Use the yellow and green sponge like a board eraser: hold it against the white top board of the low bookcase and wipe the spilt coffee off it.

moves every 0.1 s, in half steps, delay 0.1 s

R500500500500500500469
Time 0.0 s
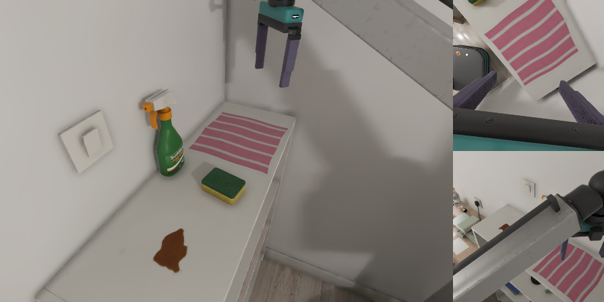C539 R531567416500600500464500593128e547507399

R496502495500502500500
R492508486500506500500
R483516469500514500500
R474526451500522500500
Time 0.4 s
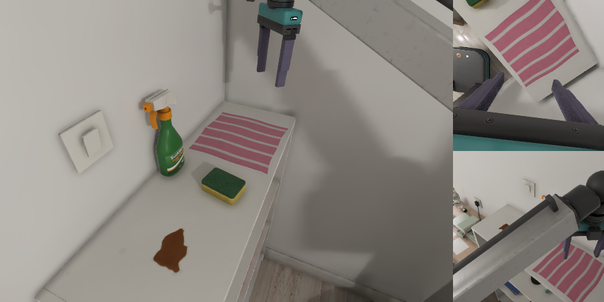C539 R530567414500600500465500594099e547507398

R466534435500528500500
R460540422500534500500
R457544418501536504500
R455546419504538507500
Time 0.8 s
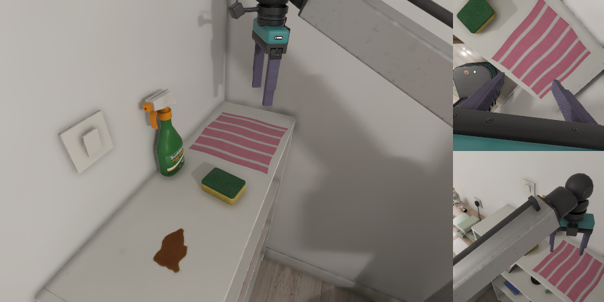C539 R524574401500600500485500599097e541513386

R453544419505538511500
R453544418503536512500
R455544417500536508500
R457544418500536506500
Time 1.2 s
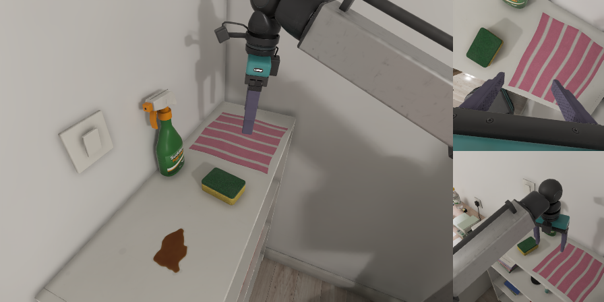C539 R513585382494600504516497599097e537523368

R457544418497538503500
R457544416494538502500
R458542422494534500500
R465538431493530498500
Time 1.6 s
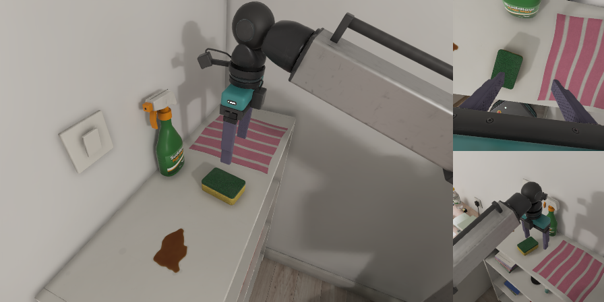C539 R504595365493600504542499591097e531531352

R475526447495524497500
R484518463498516499500
R490510480498508499500
hold
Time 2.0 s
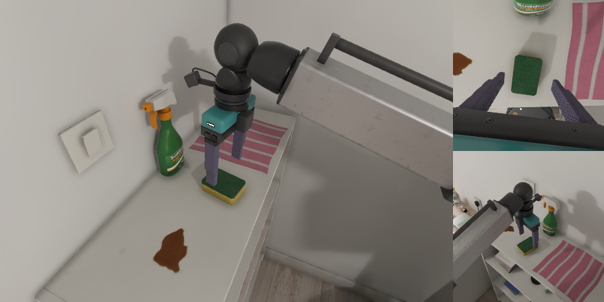C539 R499600354495600503555500583097e524536343

hold
hold
hold
R500506500
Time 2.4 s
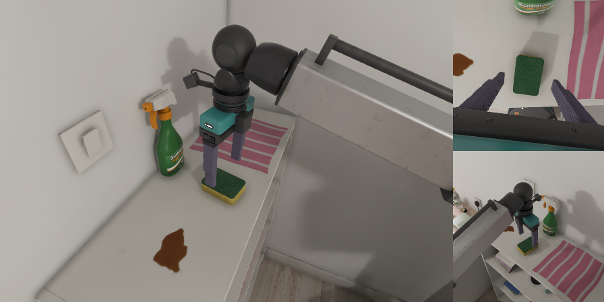C539 R499600354496600502556501583097e523537343

R500516500499500498500
R499528498499500496500
R499540498496500495500
R500546500496500495500
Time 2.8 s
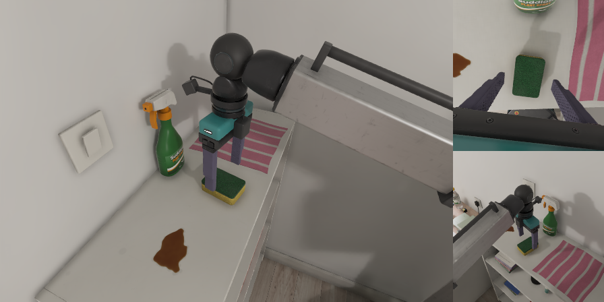C539 R499603354497600502556500583097e523540343

R500544500499500496460
R502532499499498498460
R501522498499498498460
R500510500500500500500
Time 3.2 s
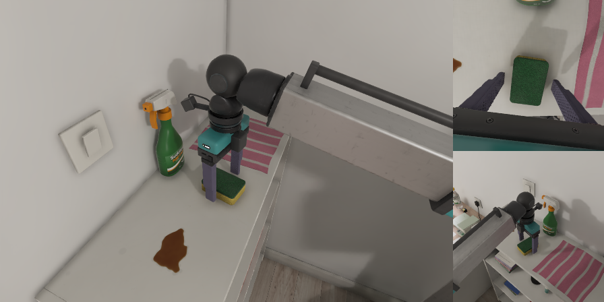C539 R499613354500600500555500583097e521547343

R498502501500500500460
R500500500500500500480
R500500500
hold
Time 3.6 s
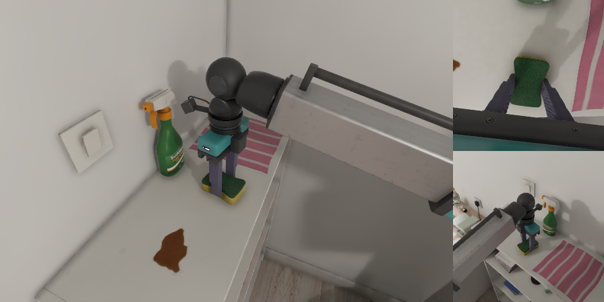C539 R499613354500600500555500583050e521548344

hold
hold
hold
R500494500
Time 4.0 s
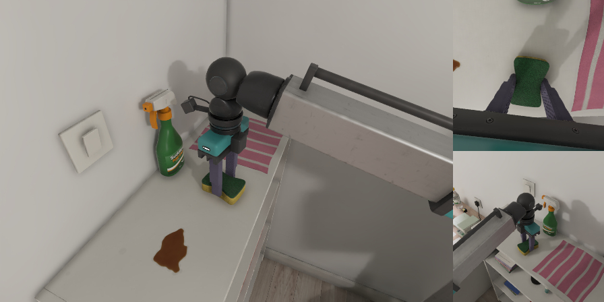C539 R499613354500600500555500583049e521548344

R498488499
R489480489
R479478477
R464480460
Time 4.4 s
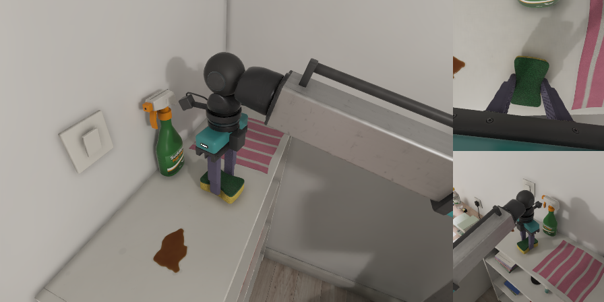C539 R498611353500600500555500583049e520546343

R452488447
R449498443
R452510447
R465518462
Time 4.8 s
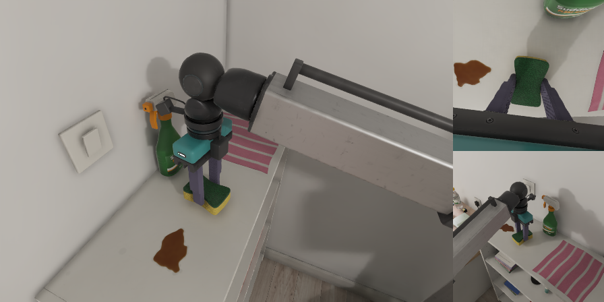C539 R488608342500600500555500583049e512544334

R479520477
R492516492
R497512497
hold
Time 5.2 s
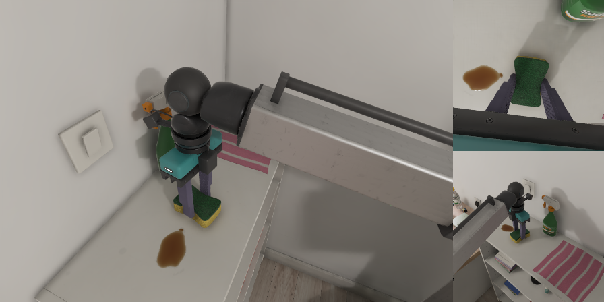C539 R484612337500600500555500583049e507547330

hold
hold
R499506498
R499512496
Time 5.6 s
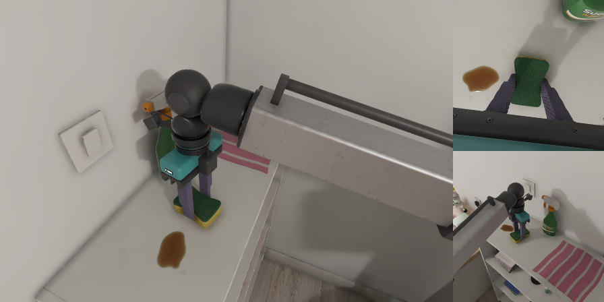C539 R484613337500600500555500583049e507548329

R495510489
R490506478
R484506465
R480506458
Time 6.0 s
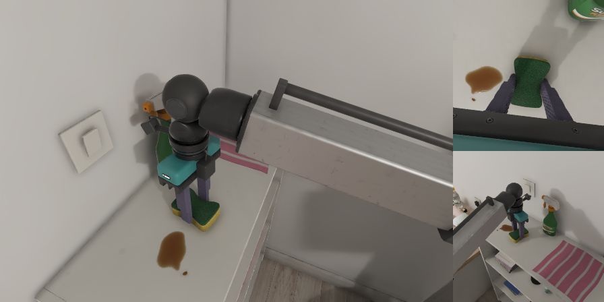C539 R482614334500600500555500583049e506549327

R479504452
R478504448
R478504448
R478504450
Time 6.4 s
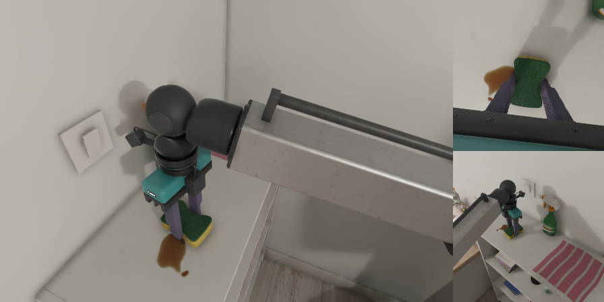C539 R478614325500600500555499583049e502549319

R478504448
R476504449
R476504449
R478504450
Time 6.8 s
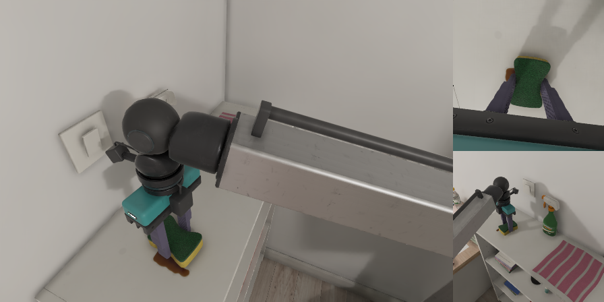C539 R474614315500600500555499583049e498549310

R480504449
R485504452
R495504466
R505504482
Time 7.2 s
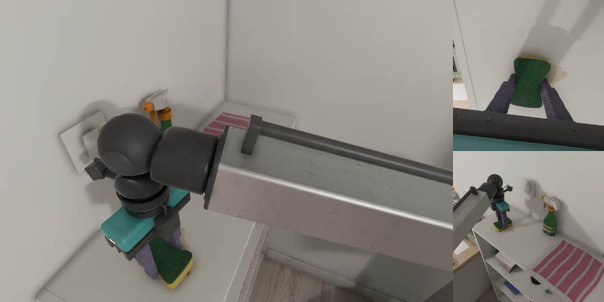C539 R470614305500600500555499583049e495549302

R519504507
R528504528
R533504551
R532504564
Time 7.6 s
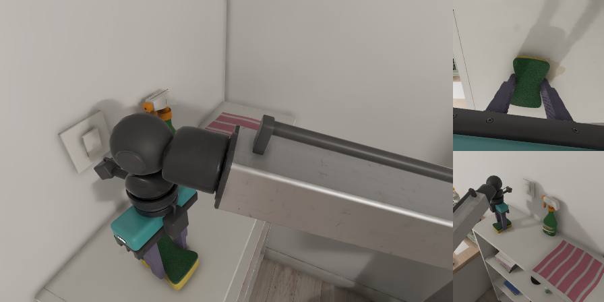C539 R474614308500600500555500583049e498549302

R529504569
R529504569
R532504570
R531502568
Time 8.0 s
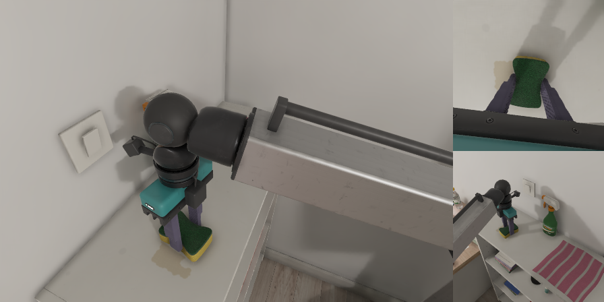C539 R480614321500600499555501583049e503549314

R527502563
R523504554
R517504539
R511504526
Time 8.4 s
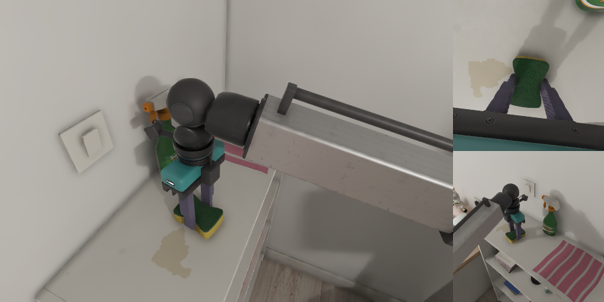C539 R485614333500600499555501583049e509549325

R506504515
hold
hold
hold
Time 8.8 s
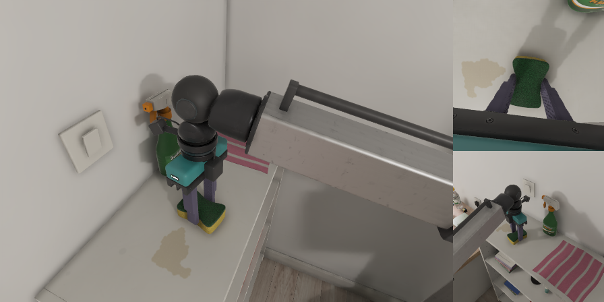C539 R486614335500600499555500583049e510549327

R501496504
R502488506
R508480512
R515474523
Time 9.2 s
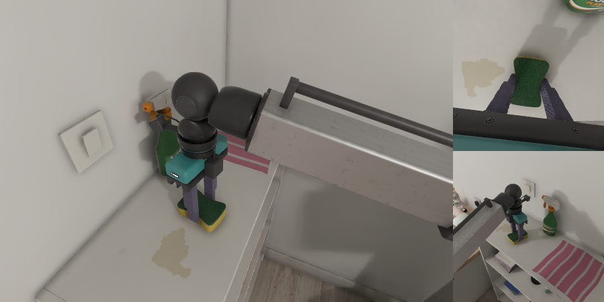C539 R487612336500600500555500583049e510548328

R529476544
R540482562501500502500
R543496567
R541510559500500500500
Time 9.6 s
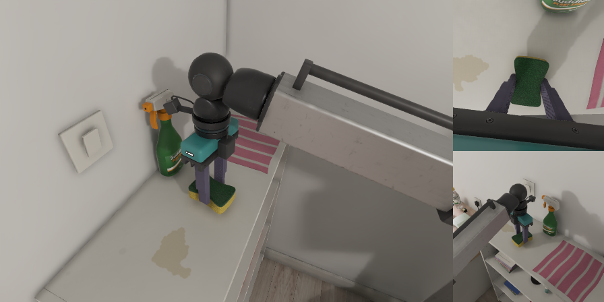C539 R493608346499600500555500583049e515544335

R528520542
R516524527
R508520512
R504512505
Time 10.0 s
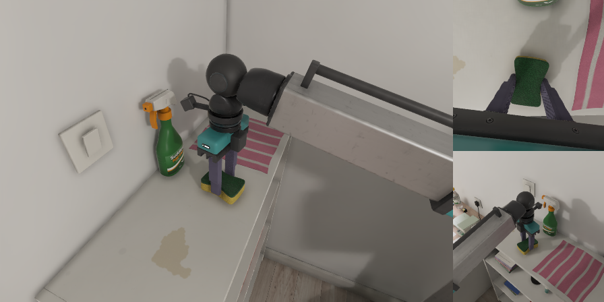C539 R498612354499600500555501583049e521547343

R500506500
hold
hold
hold
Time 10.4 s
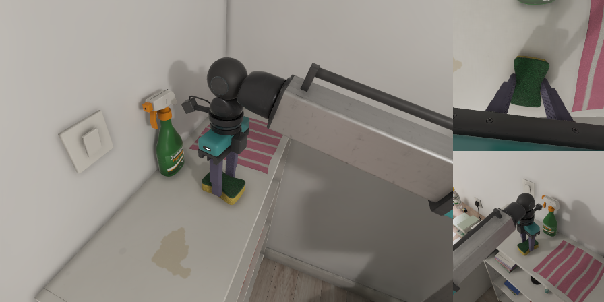C539 R499613354499600500555500583049e521548344

R500502500499500498538
hold
hold
hold
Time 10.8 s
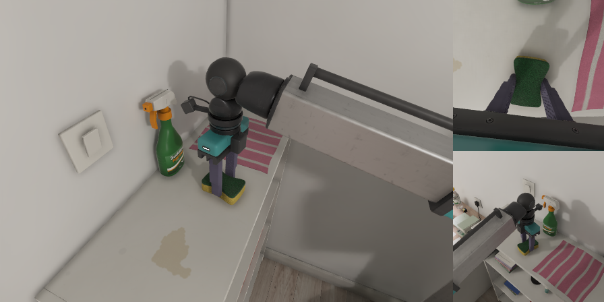C539 R499613354500600500555500583049e521548344

hold
hold
hold
hold
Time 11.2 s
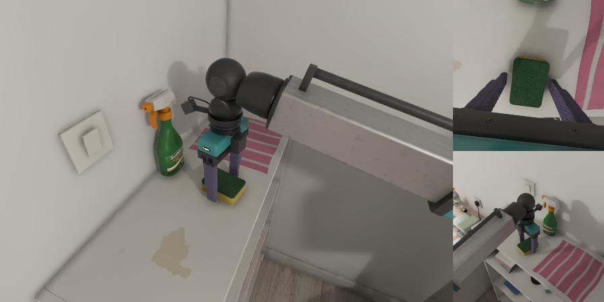C539 R499614354500600500555500583087e521549344

R500494500
R500484500
R498468501501500502500
R498450501504500505500
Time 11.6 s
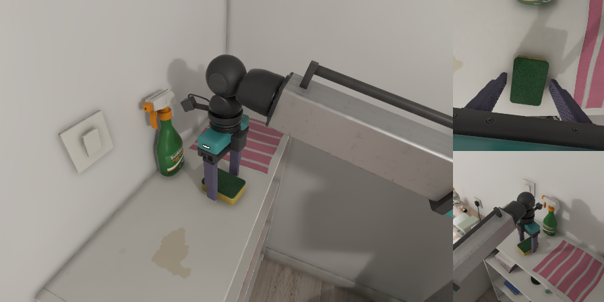C539 R499612354500600500555500583087e521547344

R498434501504500507500
R498420501505500509500
R496414501505500511500
R496412501506500513500
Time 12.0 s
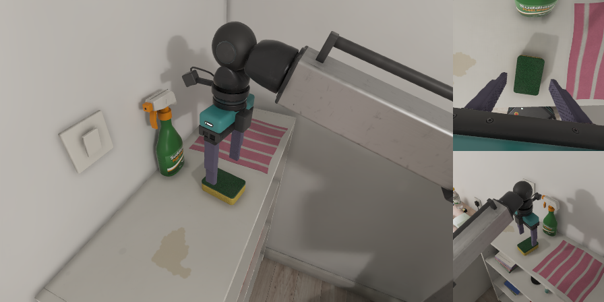C539 R498596354494600503555501583087e523536342

R496418501506500513500
R497426503505500511500
R497442503504500507500
R498460501
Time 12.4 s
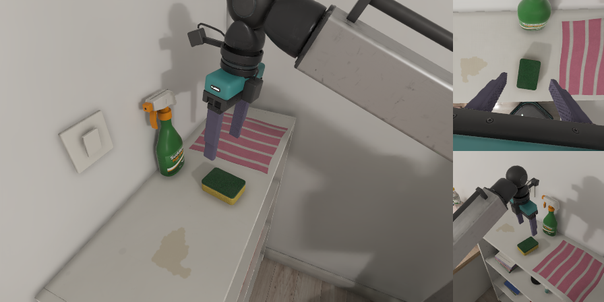C539 R498581354486599506555502583087e528521340

R498480499501500502500
R498492501
hold
hold
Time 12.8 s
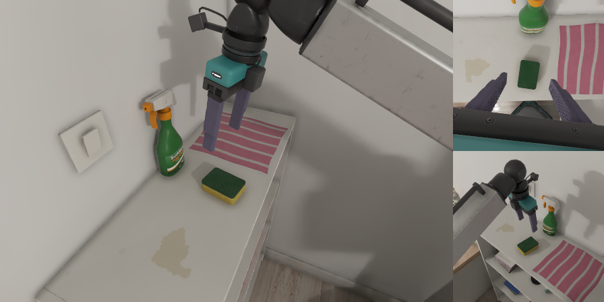C539 R497576354484599507555503583087e529517340

hold
hold
hold
hold
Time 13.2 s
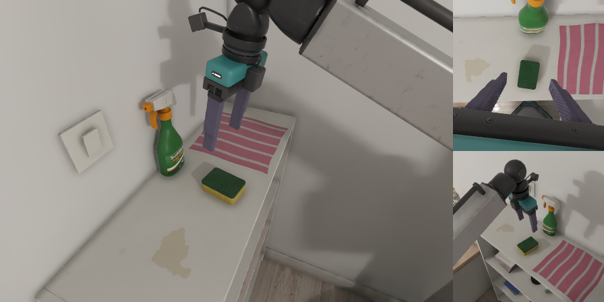C539 R497576355484599507555503583087e529517340

hold
hold
hold
hold
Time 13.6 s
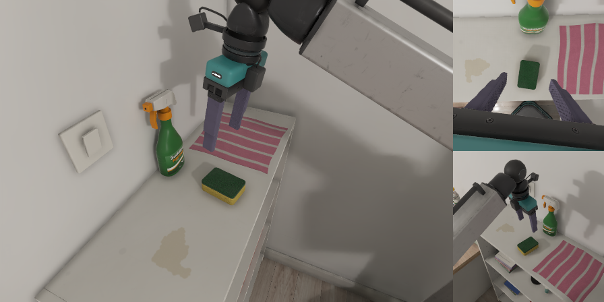C539 R497576355484599507555503583087e529517340

hold
hold
hold
hold
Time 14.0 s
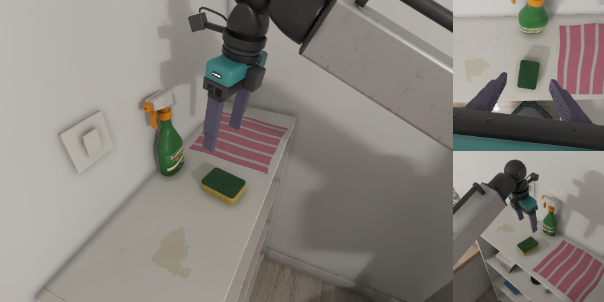C539 R497576355484599507555503583087e529517340

hold
hold
hold
hold
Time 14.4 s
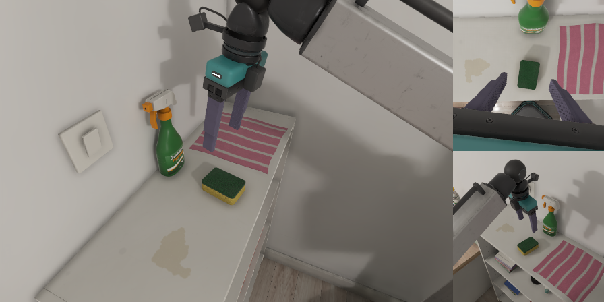C539 R497576355484599507555503583087e529517340

done
